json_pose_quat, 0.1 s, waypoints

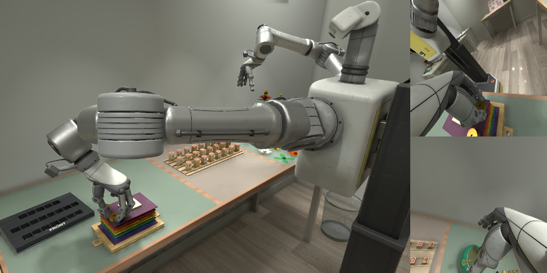R 603 -303 318, 0 0 -100, 87 -49 1, 104, tips 9 -10 133, 25 112 135, 7 113 135, -11 113 131. L 420 531 94, -1 -1 -100, 80 60 -1, 17, tips 16 -32 134, 26 -65 135, 6 -66 136, -11 -47 60. Base. Camera -161 834 569, 62 -70 -36, -73 -68 5
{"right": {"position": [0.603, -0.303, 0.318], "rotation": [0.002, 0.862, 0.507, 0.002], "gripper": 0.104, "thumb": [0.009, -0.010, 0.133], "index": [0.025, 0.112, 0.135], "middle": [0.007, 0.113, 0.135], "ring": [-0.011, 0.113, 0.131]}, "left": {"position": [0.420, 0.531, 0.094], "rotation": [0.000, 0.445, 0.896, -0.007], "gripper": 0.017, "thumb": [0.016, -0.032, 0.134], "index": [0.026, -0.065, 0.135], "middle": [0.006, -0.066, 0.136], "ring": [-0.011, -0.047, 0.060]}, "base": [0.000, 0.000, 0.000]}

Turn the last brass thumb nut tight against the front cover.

{"right": {"position": [0.602, -0.304, 0.318], "rotation": [0.000, 0.861, 0.509, 0.003]}, "left": {"position": [0.420, 0.530, 0.093], "rotation": [-0.004, 0.556, 0.831, -0.004], "gripper": 0.002, "thumb": [0.017, -0.046, 0.130], "index": [0.025, -0.060, 0.134], "middle": [0.006, -0.060, 0.133], "ring": [-0.011, -0.046, 0.061]}}
